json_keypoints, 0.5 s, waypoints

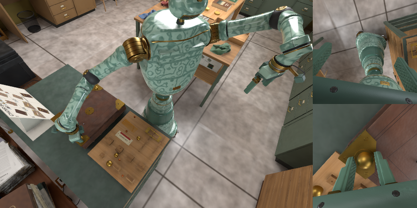R 185 -657 97, 0 0 -100, -100 5 0, 33. L 445 194 507, 0 0 -100, 0 -100 0, 110. Base. Camera 638 -447 1008, -46 29 -84, 41 91 8
{"right": {"points": [184.6, -656.6, 217.2, 211.3, -657.9, 97.2, 158.2, -655.3, 97.2]}, "left": {"points": [444.0, 194.3, 627.5, 444.6, 128.9, 507.7, 444.6, 258.9, 507.3]}, "base": [0.0, 0.0, 0.000]}

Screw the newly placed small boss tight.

{"right": {"points": [184.3, -656.3, 217.4, 196.4, -632.4, 97.5, 172.7, -679.9, 97.4]}, "left": {"points": [443.8, 194.6, 627.5, 444.6, 129.0, 507.8, 444.6, 259.0, 507.1]}}
